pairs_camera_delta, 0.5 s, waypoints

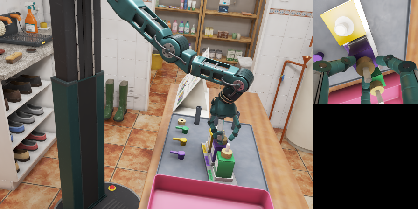R 246 124 1081, 3 95 31, 61 22 -76, 45, tips 0 -31 152, 27 16 152, -26 15 152. Base. Camera 692, 7 -90 -44

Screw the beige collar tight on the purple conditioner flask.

position x=+1 y=+1 z=+0 rotation rx=-3.1 ry=+37.2 rz=+18.0 grip=-26 thumb thumb_x=+0 thumb_y=+9 thumb_z=-2 index index_x=-11 index_y=-6 index_z=-3 middle middle_x=+12 middle_y=-6 middle_z=-3 | base forward=+0 left=+0 turn_left=+0.0
